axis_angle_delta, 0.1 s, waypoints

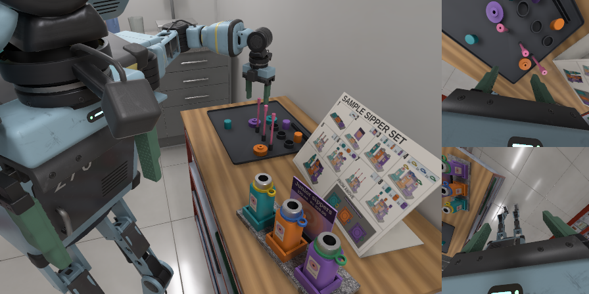R 396 -174 457, 0 0 -100, 0 -100 0, 110. L 238 613 207, 1 -1 -100, 96 -27 2, 69. Base. Camera 587 -290 658, -40 71 -57, 88 48 -2

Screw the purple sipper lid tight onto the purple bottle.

right position: 0.0 0.0 0.2
left position: -3.3 7.3 -0.2; rotation: 0.20 0.03 0.98 2.9
base: 0.0 0.0 0.0
